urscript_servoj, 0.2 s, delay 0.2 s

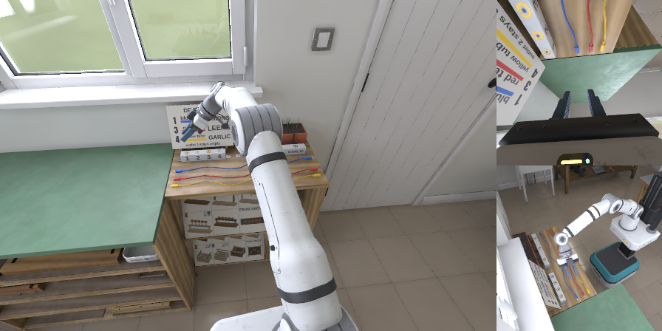R joints -7 53 55 48 70 86, 773 238 193, 6 70 -71, -100 9 1, 32. Torso joints 428. Camera 6 134 686, 73 -14 -66, -19 -98 0
servoj([-0.1152, 0.9201, 0.9640, 0.8303, 1.2153, 1.4940])
rq_move(180)
set_torso([0.428])

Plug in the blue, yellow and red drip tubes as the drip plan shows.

servoj([-0.1155, 0.9178, 0.9682, 0.8312, 1.2136, 1.4920])
set_torso([0.384])
